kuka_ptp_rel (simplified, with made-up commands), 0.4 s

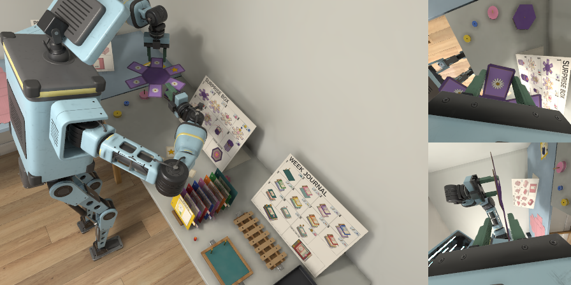R joints 88 63 -84 112 0 42 -13, 419 -115 385, 0 100 5, 4 5 -100, 35. L joints 117 24 -82 89 -78 102 128, 475 93 394, 0 -2 -100, 87 -50 1, 57. Torso joints 491. Base. Camera -120 -1046 1267, 46 49 -74, 82 -56 13

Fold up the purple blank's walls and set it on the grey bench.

R: PTP_REL {A1 -0.93, A2 -5.79, A3 -0.06, A4 0.71, A5 -0.71, A6 -6.43, A7 -0.63}
L: PTP_REL {A1 -0.20, A2 -0.17, A3 -0.13, A4 -0.17, A5 -0.07, A6 -0.12, A7 -0.04}
L: GRIP(53.9)
